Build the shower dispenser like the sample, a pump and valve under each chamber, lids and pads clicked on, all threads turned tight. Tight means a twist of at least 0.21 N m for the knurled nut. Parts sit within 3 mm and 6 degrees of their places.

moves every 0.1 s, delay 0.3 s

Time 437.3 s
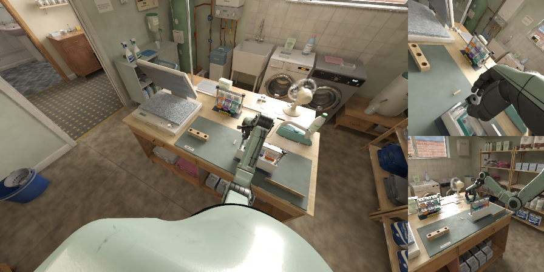C551 R565674393501600500494500600034t520530649i531582650m509583649r487548580e536649294

R500499500499461501500
R500499500499464501500
R500499500499468501500
R500499499500472501500
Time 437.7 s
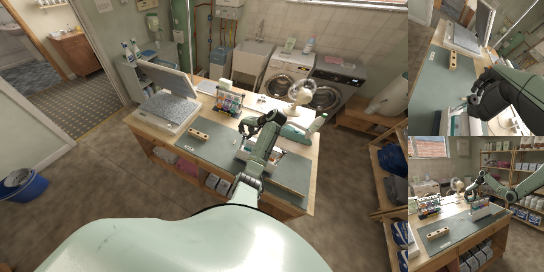C551 R565674394501600500440500580034t520530649i531582650m509583649r487548580e546638303

R500499500500473500500
R500500500500475500500
R500499500500479500500
R500499500499486500500
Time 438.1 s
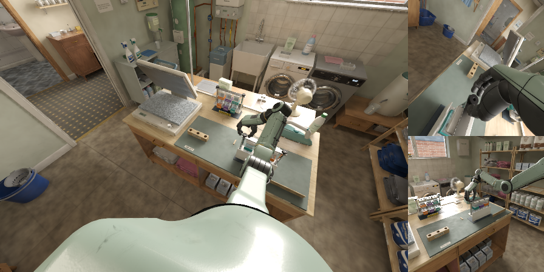C551 R565674393500600500410500543034t520530649i531582650m509583649r487548580e551623313

R500499500499494500500
hold
hold
hold
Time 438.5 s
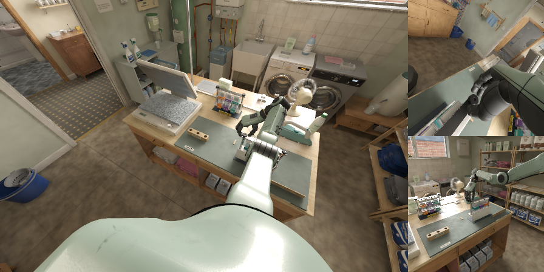C551 R565674393500600500402500518034t520530649i531582650m509583649r487548580e553613319

R500500500500501500500t500504500i500496500m500497500
R500501500500502500500t500506500i500495500m500496500
R500501500500503500500i500495500m500496500
R499500500500505500500t500500499i500495500m500496500
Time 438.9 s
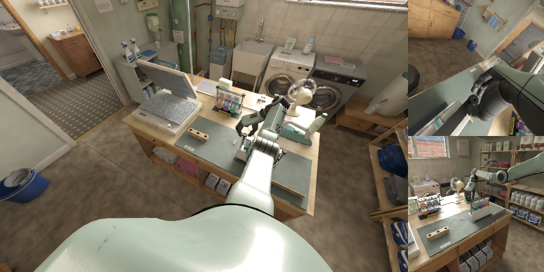C551 R565673394500600499401500517034t520530649i531582650m509583649r487548580e553612320

R499500500500512500500t500499500i500494500m500496501
R499500500500520500500i500499500m500495501
R500500499500524500500m500498500
R501500499501525500500t501508498i499496499m499498498r500500499
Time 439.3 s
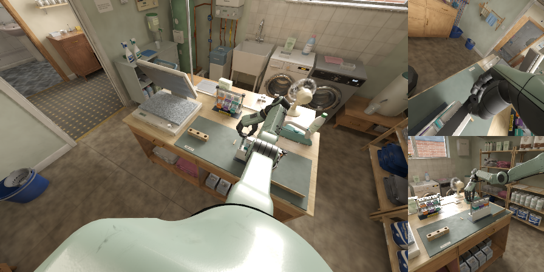C551 R565674394500600499403500524026t519532649i531576650m509577650r487548580e552618317

R501501500501529500500t502515496i499492498m499495497r500500497
R501501500500534500500t502519495i499490497m499492496r500500496
R500500500500536500500r500500496
R500500500500538500500i498489497m500491497r500500497
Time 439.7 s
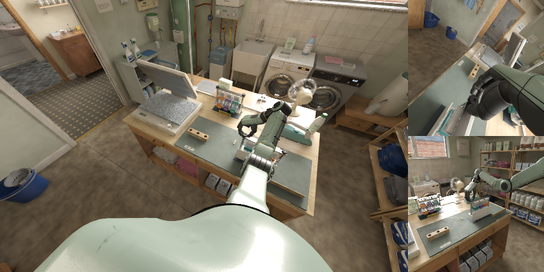C551 R565674393500600500418500557023t519533649i531574650m508576650r487548579e548633307

R500500500500540500500i498490497r500500497
R500500500500539499500r500500497
R500500500500538499500r500501497
R500500500500538500500r500501497
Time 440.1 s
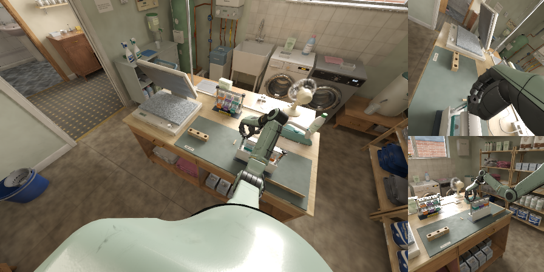C551 R565674393499600499462500592021t519535648i531574650m508575650r487548574e540646296

R500500499500537500500
R500500499500537499500r500501497
R500500500500537499500
R500500499500537500500
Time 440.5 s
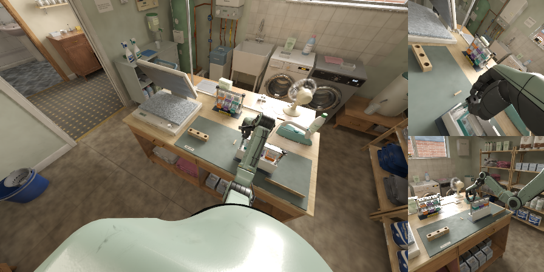C551 R565674394499600500519500598021t519535648i531573650m508575650r487549570e531652291

R500500499499538500500r500502499
R500500500499538500500
R500500499499538500500
R500500499499539499500
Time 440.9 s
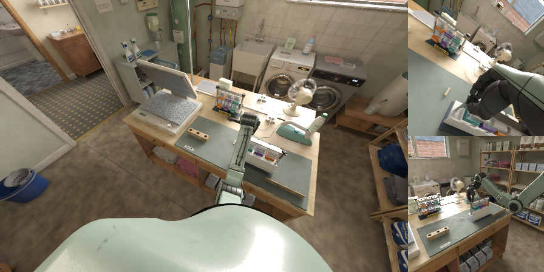C551 R565674394499600501569500572021t519535648i531574650m508575650r487550568e524652294

R500500500499540499500
R500500500499540500500
R500500499500539500500
R500500499500537500500
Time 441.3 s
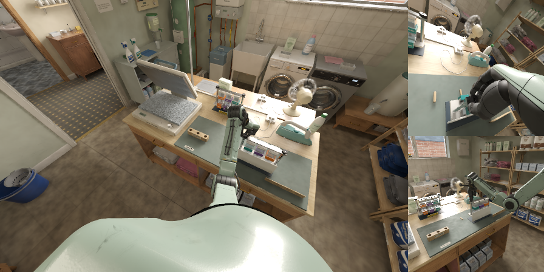C551 R565674394500600501598500521021t520534648i531574650m508575650r487552567e520645305

R500500499499527500500
R500499499499513500500
Rt501515496i498491497m500494497
Rt501512497i498492498m500495498
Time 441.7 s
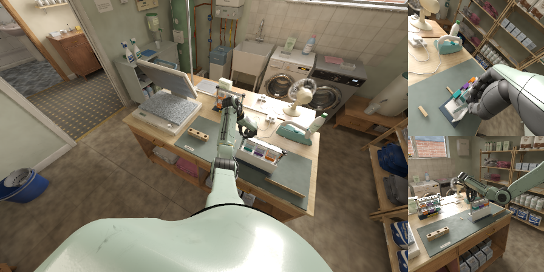C551 R565674393500600501594500465021t520534648i531573650m508575650r487552567e521632317

Rt501514496i498491497m500494497
R499500499500499501500t500507499i499496499m500497499
R499500499500498501500t500501500i501500500m499500500
R500499499500497500500t500499500i500501500m499500500
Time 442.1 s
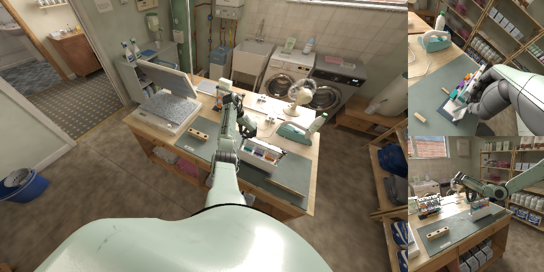C551 R565674393500600500591500459021t520534649i531574650m508575650r487552567e521631318

R500499500500496500500m500501500
R499499500500488500500t499500500
R500500500501475500500t500499500i500501500m501501500
R500500500501466500500t500496500i500505500m500505500r500500501
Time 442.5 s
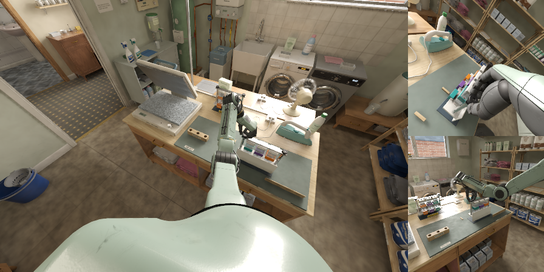C551 R565674393500600500593500462024t520532649i531576651m508576650r487552567e521632318

R500499499500462500500i500508499m500507500r500498505
R500499500500460500500r500499506
R500501500501460500500t500501500i500502500m500502500r500499506
R500501500501461500500r500499506
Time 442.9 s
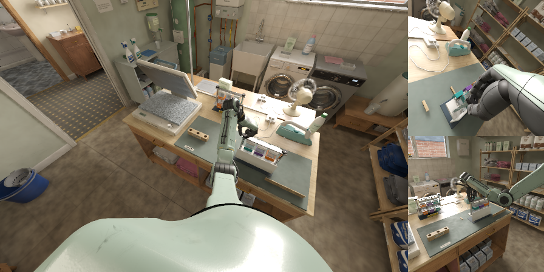C551 R565674394500600500600500501030t520530649i531579651m508579650r487552568e520640310

R500500500500461500500m500499500r500498505
R501500500500461500500r500498504
R501500500501462501500
R500500500501463501500
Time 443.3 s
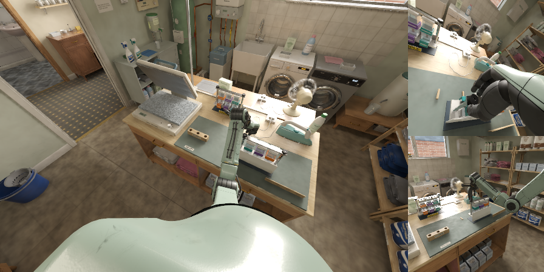C551 R565673394500600499577500564034t520530649i531583650m508583650r487549577e523651295

R500500500500463501500r500500501
R500501500500463501500
R501500500500463501500
R501500501500462501500
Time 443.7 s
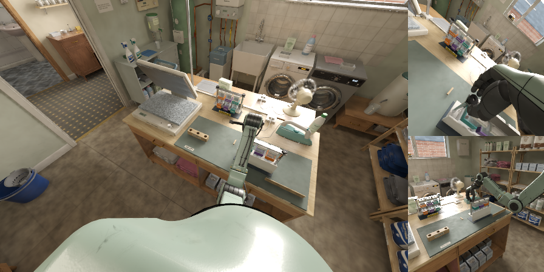C551 R565673393501600500530500596033t520530649i531583650m508582650r487548579e530652292

R500500500500462501500
R500500500500461501500
R500500500499461501500
R501499500499461501500
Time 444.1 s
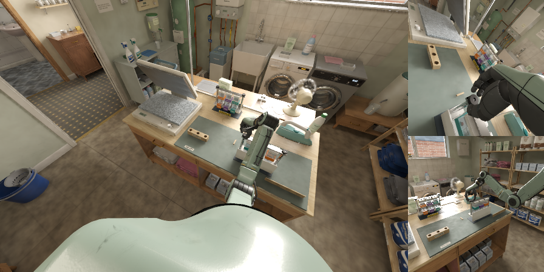C551 R565674394501600500473500596033t520530649i531583650m508582650r487548580e538647296

R501499500499464501500
R500499500499469501500
R499499500500472501500
R500499500500473501500
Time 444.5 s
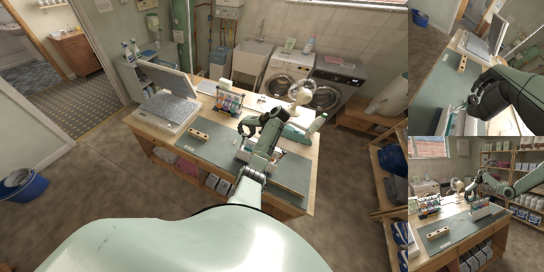C551 R565674393501600500424501565033t520530649i531583650m508582650r487548580e548634306

R500499500500475500500
R500499500500479500500
R500500500499486500500
hold
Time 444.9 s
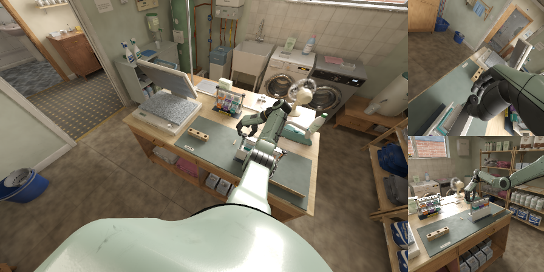C551 R565674394500600500406500533033t520530649i531583650m508582650r487548580e552623313

R500499500500499500500
hold
hold
hold
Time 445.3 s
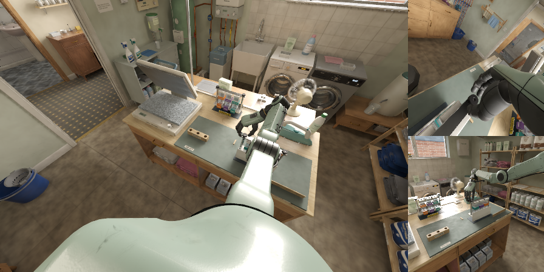C551 R565674393500600499401500517033t520530649i531583650m508582650r487548580e554612319

R499501500500501499500t500502500i500497500m500498500
R499501500500502499500t500505500i500494500m500495500
R500501500500503500500t499505500i500494500m500494500
R500500500500504500500t499500500i500493500m500494500
R500500500500511500500i500493500m500494500
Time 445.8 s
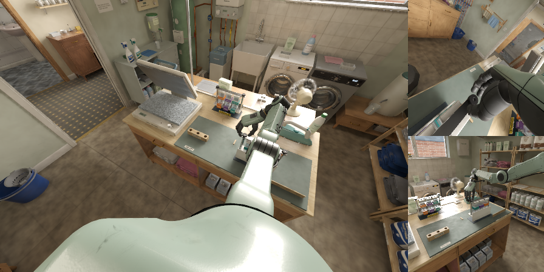C551 R565674394500600500402501518031t520531649i531581650m508581650r487548580e553613319

R500500500500520500500t500502499i499498499m500499499
R500501499500524500500t501511497i499497498m500498498r500500498
R501501499501525500500t502518496i499495498m499495497r500500496
R501500500501528500500t503520495i499492498m499492497
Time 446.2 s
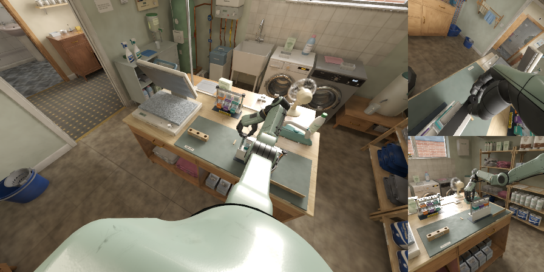C551 R565674394500600499405501530024t519532649i532574651m508575651r487548580e552621314

R500500500500532500500r500500496
R499500500500534500500i498491497r500500497
R499500501500536500500i498490497r500500497
R500500501500538500500r500501497
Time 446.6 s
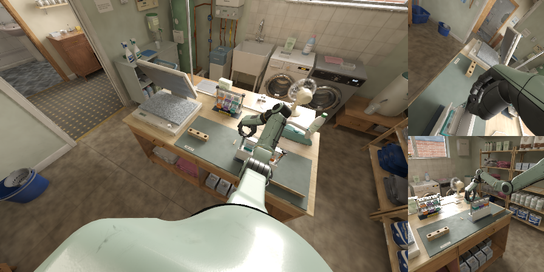C551 R565674394500600500425501566021t519536648i531575650m508575650r487548576e546636304

R500500500501538500500
R500500500501538499500i498491497r500501497
R500500501500538499500
R500500501500537500500r500501497
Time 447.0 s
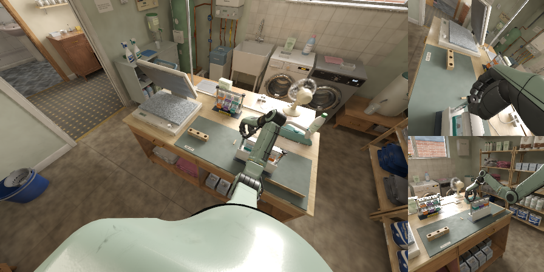C551 R565674394499600499472500596020t519535648i531574650m508575650r487549572e538647295

R500500500500537500500
R500500500500537499500
R500500500499537499500r500502499
R500500500499537500500
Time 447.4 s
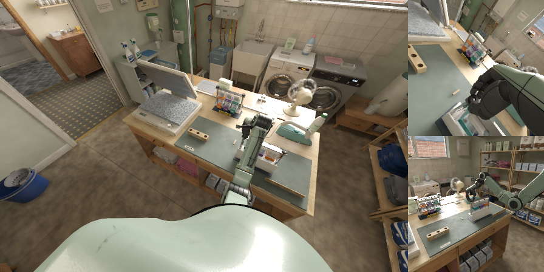C551 R565674394499600500529500596020t519535648i531574650m508575650r487550569e529652291

R500500500500538500500
R500500500500539500500
R500500500499539500500
R500500500499539499500
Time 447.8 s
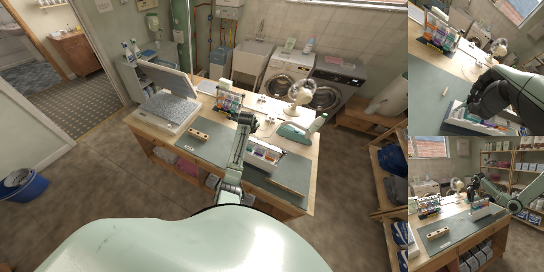C551 R565674393499600500571500570021t519535648i531574650m508575650r487552567e524652294

R500500500499540499500
R500500500499539500500
R500500500500537500500
R500499499500531500500
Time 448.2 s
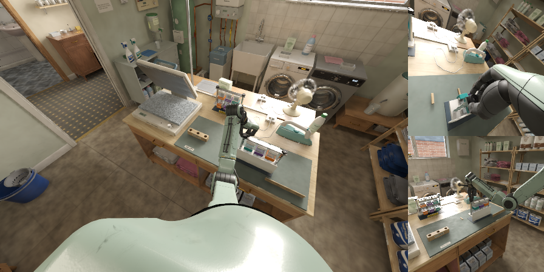C551 R565674394500600501598500518020t519535648i531574650m508575650r487552567e520645304

R500499499500518500500
hold
hold
R500500499500498500500t503516495
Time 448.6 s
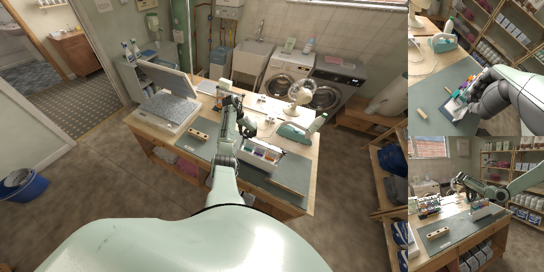C551 R565674393500600501592500461021t519535648i531574650m508575650r487552567e521632318

R500499500500497500500t501507498i499496499m500497499
R500499500500497500500t499500500i500501500m500501500
R500498500500495500500
R500498500500483500500t500499500i500501500m500501500
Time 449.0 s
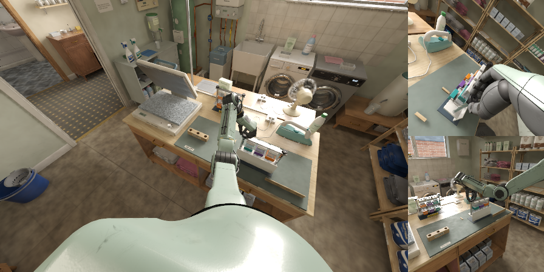C551 R565674393500600501592500461021t519535648i531575650m508575650r487552567e521632318

R500499500500469500500m500501500
R500500499500463500500t500498500i500502500m500502500
R500500499500461500500t500495500i500506500m500505500r500499502
R500500500500460500500r500498506
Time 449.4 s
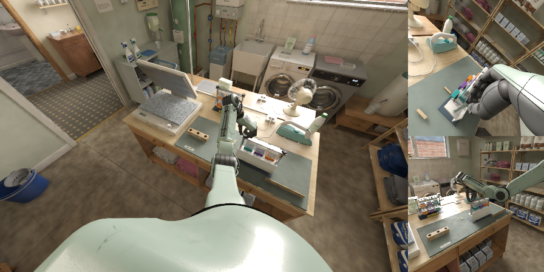C551 R565674393500600500598500479025t519533649i531577650m508577650r487552567e520639311

R501500500500460500500t500498500r500499506
R500501500500461501500t500501500i500501500r500499507
R500501500501462501500r500499506
R500500500501462501500m501500500r500498505
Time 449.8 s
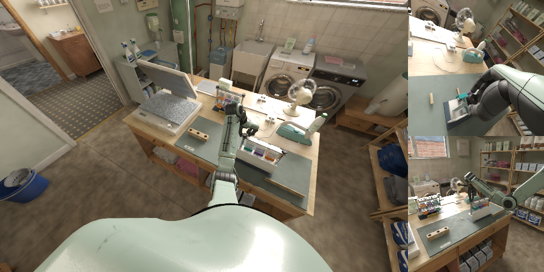C551 R565673394500600500592500538034t519529649i531582650m508582650r487550571e522649299

R500500500501462500500r500499503
R501500500501462501500
R501501500500463501500
R500500500500463501500
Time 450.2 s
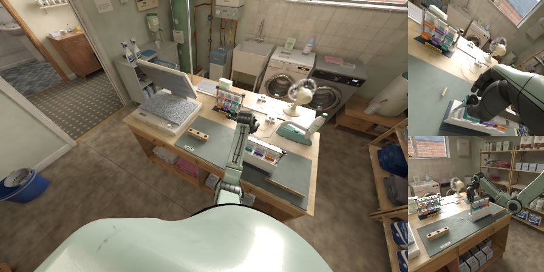C551 R565673394500600500556500583034t519530649i531583650m508582650r487549579e527652292

R500500500500463501500
R500500500500462501500
R500500501500461501500
R500500500499461501500
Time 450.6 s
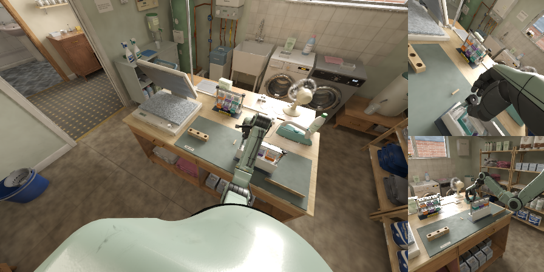C551 R565673394501600500502500600034t519530649i531583650m509582650r487549579e535649293

R501500500499461501500
R500500500499462501500
R500499500499466501500
R500499500500471501500
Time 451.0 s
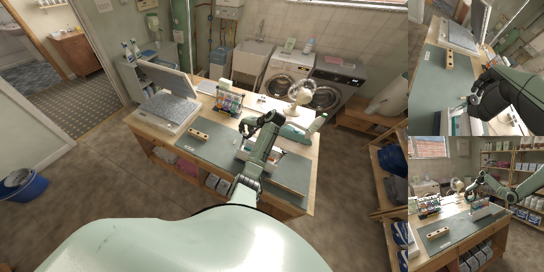C551 R565674394501600500446501584034t519530649i531583650m509582650r487549579e544639302

R500499499500474501500
R500499500499475500500
R500499500500477500500
R500499500500481500500
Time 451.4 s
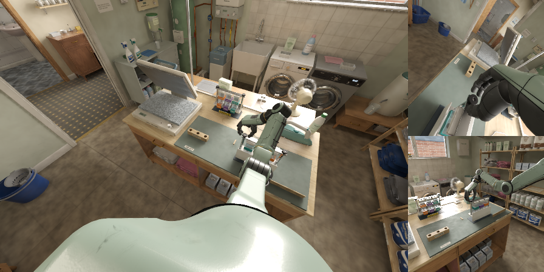C551 R565674394500600500412500548033t519530649i531583650m509582650r487549579e551625312

R500500500500489500500
hold
hold
hold
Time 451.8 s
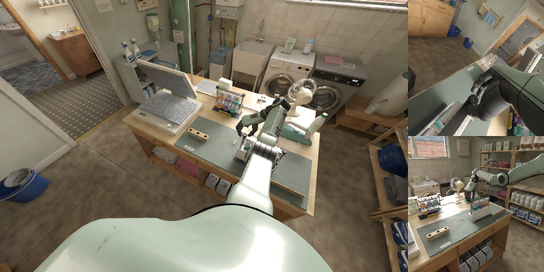C551 R565674394500600500402500518033t519530649i531583650m509582650r487549579e553612319

R500501500500501500500t500503500i500495500m500496500
R500502500500502500500t500505500i500493500m500495500
R500501500500503500500t500505500i500493500m500495500
R500500500500505500500t500499500i500493500m500494500
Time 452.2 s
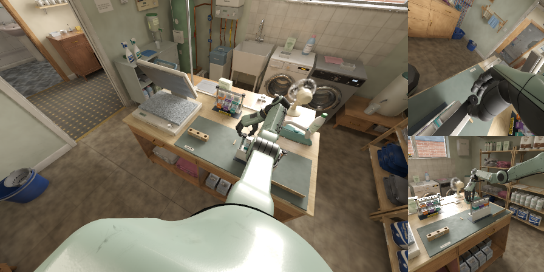C551 R565673394500600500401500517033t519530649i531583650m509582650r487549579e553612319

R500500500500512500500t500499500i500498500m500494500
R500500500500519500500t500505499i499497499m500498499
R500500499500523500500t501513497i499495498m499498498r500500498
R501501499500524500500t502519495i498492497m499495497r500500496
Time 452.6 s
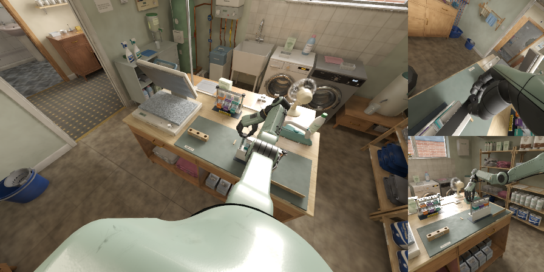C551 R565674394500600500403500524025t519532649i532575651m509576651r487549579e553618316

R500500500500528500500m499494497
R500500500500532500500t504517495i498491497m500492497r500500497
R500500500500535500500r500500497
R500500500500537500500m500493497r500500497
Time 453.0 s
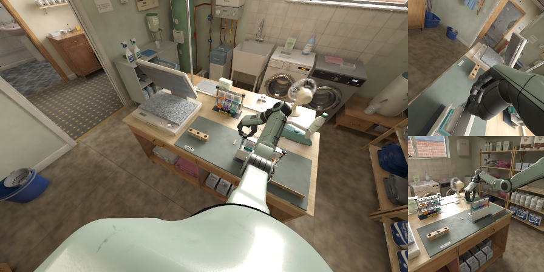C551 R565674393500600500414500552021t518535648i531574650m508575650r487549577e550628310

R499500500500538499500r500501497
R499500500500538499500r500501497
R500500500500538500500
R500500500500537500500r500501497
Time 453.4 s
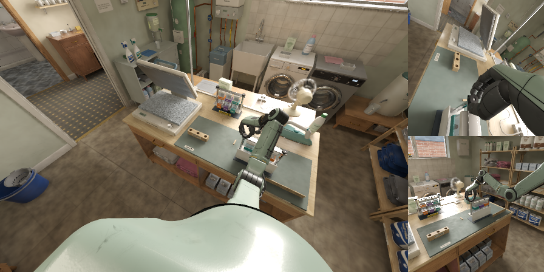C551 R565674393499600499458500591021t519535648i531575650m508575649r487549573e540645297

R500500500500537499500
R500500500500537499500
R500500500500537499500r499501499
R500500500500537500500
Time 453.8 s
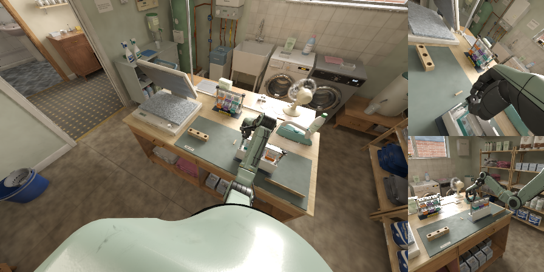C551 R565674393499600500515500599021t519535648i531575650m508575649r487550569e531652291

R500500500499538500500
R500500500499538500500
R500500500499538499500
R500500500499539499500
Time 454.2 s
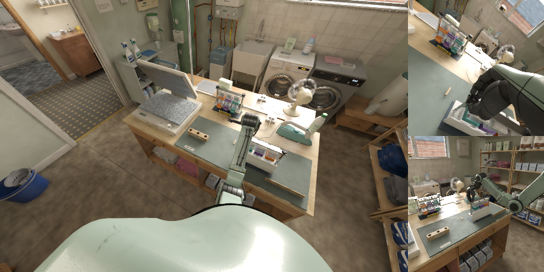C551 R565674393499600501566500575021t519535648i531575650m508575649r486551568e524652294

R500500500499540500500
R500500500500540500500
R500499500500539500500
R500499500499537500500
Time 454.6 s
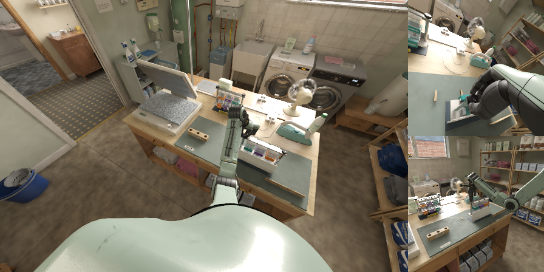C551 R565674393500600501597500526021t519535648i531575650m508575649r486551568e521645304

R500499500499531500500
R500499500500518500500
hold
hold
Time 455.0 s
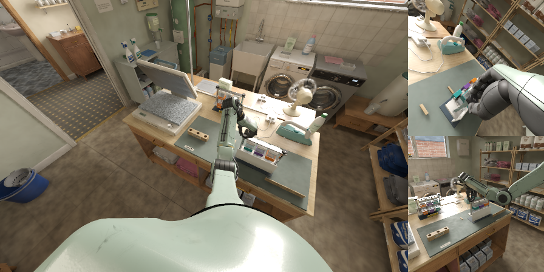C551 R565674393500600501597500474021t519535648i531575650m508575649r486551568e520636314

hold
hold
hold
hold
